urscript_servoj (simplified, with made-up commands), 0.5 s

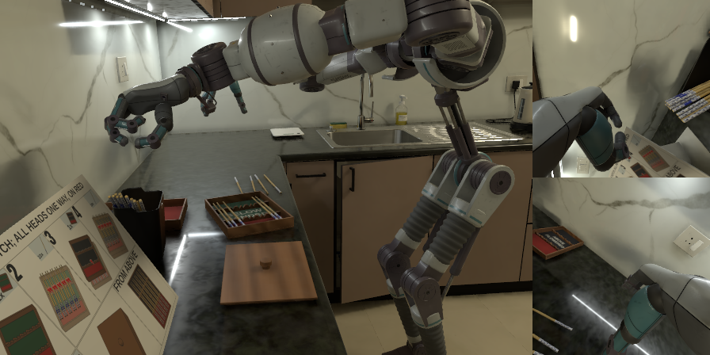R joints 74 65 -39 121 -124 83 -136, 676 -331 1066, 0 0 -100, 100 0 0, 119, tips 21 -14 152, 30 130 154, 6 130 154. L joints 130 54 -116 89 29 -57 42, 930 483 1117, 32 67 -67, -95 20 -25, 2, tips 24 -42 133, 27 -75 135, 8 -55 93. Torso joints 470. Base. Camera 814 1361 1284, -16 -95 -28, -98 18 -4
right: servoj([1.2829, 1.1379, -0.6880, 2.1104, -2.1661, 1.4409, -2.3664])
right: rq_move(0)
right: set_thumb([0.021, -0.014, 0.152])
right: set_index([0.030, 0.130, 0.154])
right: set_middle([0.006, 0.130, 0.154])
left: servoj([2.2666, 0.9350, -2.0198, 1.5596, 0.5028, -0.9911, 0.7268])
left: rq_move(251)
left: set_thumb([0.024, -0.042, 0.133])
left: set_index([0.027, -0.075, 0.135])
left: set_middle([0.008, -0.055, 0.093])
set_torso([0.470])
set_base([0.000, 0.000, 0.0000])

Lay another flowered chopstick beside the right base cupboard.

right: set_middle([0.006, 0.130, 0.155])
left: servoj([2.2223, 0.7854, -2.0210, 1.4515, 0.6502, -1.1386, 0.7218])
left: set_thumb([0.024, -0.043, 0.133])
left: set_index([0.026, -0.074, 0.135])
left: set_middle([0.009, -0.054, 0.092])
